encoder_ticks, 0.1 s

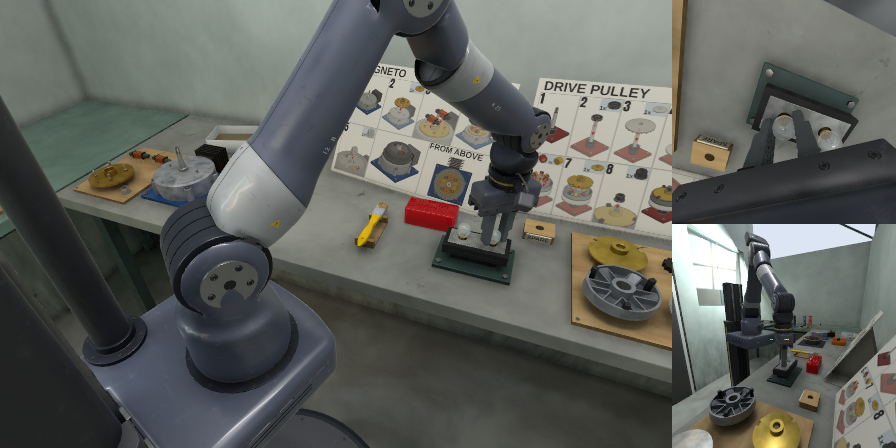R joints 21 49 79 0 53 105, 527 -180 73, -1 0 -100, -81 58 1, 24. Torso joints 505. Base. Camera -113 -366 585, 58 54 -61, 65 -76 -5
2288,2601,2945,2047,2651,3237,24,505,0,0,2048

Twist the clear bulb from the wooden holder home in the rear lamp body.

2288,2602,2944,2047,2651,3238,34,505,0,0,2048
